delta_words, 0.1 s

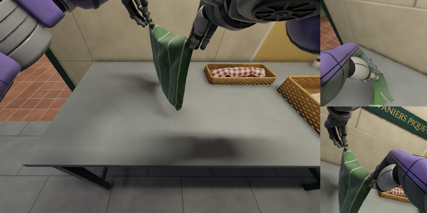R 80 121 313, -15 89 42, 23 -39 89, 0, tips 14 44 124, 20 53 126, 3 46 125, -12 47 121. L -45 121 526, 38 87 30, 75 -10 -65, 0, tips 17 -46 125, 22 -56 127, 3 -51 127, -13 -47 122. Base. Head 0 49. Camera 464, 0 75 66, 100 0 0

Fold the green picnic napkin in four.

Rt503515494i499488496m501496499r500500500 L right 0t500484494i498515494m502508496r500499500
